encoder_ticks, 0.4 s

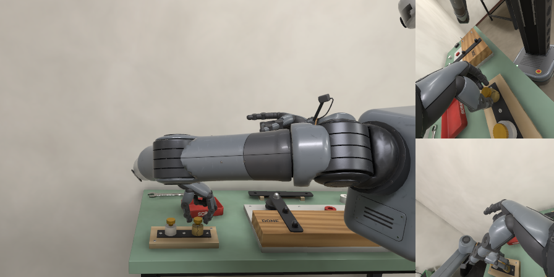R joints 23 27 -48 138 -14 -62 129, 483 67 357, 37 91 -16, 93 -37 0, 71, tips 17 -13 122, 29 105 124, 6 44 75, -13 40 67. L joints 63 59 -79 64 -50 77 69, 555 206 73, 2 -1 -100, 44 90 0, 31, tips 16 -23 124, 26 -71 124, 6 -71 124, -13 -40 64. Torso joints 700. Base. Camera -294 729 571, 82 -52 -25, -53 -85 5
2313,2358,1504,3619,1893,1347,3519,71,17,-13,122,29,105,124,6,44,75,-13,40,67,2761,2716,1149,2780,1477,2923,2838,31,16,-23,124,26,-71,124,6,-71,124,-13,-40,64,700,0,0,2048

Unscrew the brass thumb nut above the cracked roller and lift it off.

2313,2358,1504,3620,1893,1347,3519,71,17,-13,122,29,105,123,6,43,75,-13,40,67,2873,2542,1060,2585,1332,3203,2379,31,16,-23,123,25,-71,124,6,-71,124,-13,-40,66,700,0,0,2048
